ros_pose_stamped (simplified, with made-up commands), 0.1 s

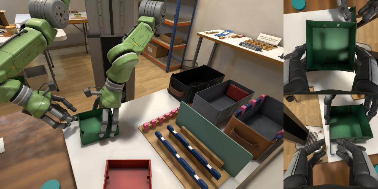R 378 -211 38, -10 63 -77, 99 15 -1, 27, tips 18 -22 147, 18 21 146, -18 22 147, -18 -23 147. L 417 -96 30, 5 -34 -94, -99 -17 1, 115, tips 18 66 148, 18 -65 147, -18 -67 148, -18 67 148. Base. Camera 822 -70 455, -76 23 -60, 25 97 5
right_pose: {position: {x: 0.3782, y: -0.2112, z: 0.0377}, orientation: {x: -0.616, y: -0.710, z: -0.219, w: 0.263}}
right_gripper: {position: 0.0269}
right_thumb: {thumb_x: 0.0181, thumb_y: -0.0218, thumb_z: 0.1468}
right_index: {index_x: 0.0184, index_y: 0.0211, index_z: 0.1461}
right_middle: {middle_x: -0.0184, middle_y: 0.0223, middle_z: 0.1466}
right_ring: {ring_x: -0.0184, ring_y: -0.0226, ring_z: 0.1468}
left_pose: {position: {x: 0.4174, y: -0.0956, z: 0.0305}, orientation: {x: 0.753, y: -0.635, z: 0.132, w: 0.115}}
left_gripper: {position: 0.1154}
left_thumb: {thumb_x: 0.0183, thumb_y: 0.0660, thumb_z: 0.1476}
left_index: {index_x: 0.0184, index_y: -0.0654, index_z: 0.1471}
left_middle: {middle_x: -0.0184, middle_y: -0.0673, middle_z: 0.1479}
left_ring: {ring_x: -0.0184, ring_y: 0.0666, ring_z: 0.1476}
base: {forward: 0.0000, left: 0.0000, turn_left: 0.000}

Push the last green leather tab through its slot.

right_pose: {position: {x: 0.3781, y: -0.2110, z: 0.0375}, orientation: {x: -0.616, y: -0.710, z: -0.218, w: 0.263}}
right_gripper: {position: 0.0286}
right_thumb: {thumb_x: 0.0181, thumb_y: -0.0219, thumb_z: 0.1468}
right_index: {index_x: 0.0184, index_y: 0.0230, index_z: 0.1471}
right_middle: {middle_x: -0.0184, middle_y: 0.0222, middle_z: 0.1465}
right_ring: {ring_x: -0.0184, ring_y: -0.0224, ring_z: 0.1469}
left_pose: {position: {x: 0.4174, y: -0.0956, z: 0.0298}, orientation: {x: 0.752, y: -0.635, z: 0.132, w: 0.114}}
left_gripper: {position: 0.1003}
left_thumb: {thumb_x: 0.0184, thumb_y: 0.0391, thumb_z: 0.1506}
left_index: {index_x: 0.0184, index_y: -0.0174, index_z: 0.1471}
left_middle: {middle_x: -0.0184, middle_y: -0.0428, middle_z: 0.1528}
left_ring: {ring_x: -0.0184, ring_y: 0.0347, ring_z: 0.1515}
base: {forward: 0.0001, left: 0.0000, turn_left: 0.000}
